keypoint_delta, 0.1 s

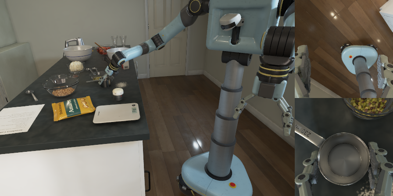R -307 455 1262, -54 76 35, 54 1 84, 77. L 309 313 468, 0 100 0, -79 0 62, 104. Camera 488, -1 42 91, 100 3 0

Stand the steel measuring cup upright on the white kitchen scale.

R500500500510501515491500486 L500500500
